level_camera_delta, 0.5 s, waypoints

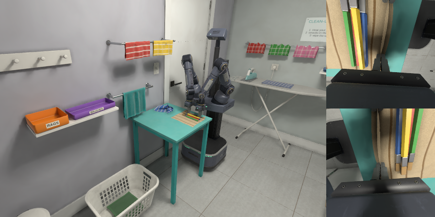R 272 783 1699, 0 100 0, -70 0 -71, 2. L 365 783 1602, 0 100 0, 70 0 71, 2. Base. Camera 796, 0 40 92, 100 -1 0

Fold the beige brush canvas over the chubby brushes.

R490479491500500500501 L494479493500499500501 B500500500
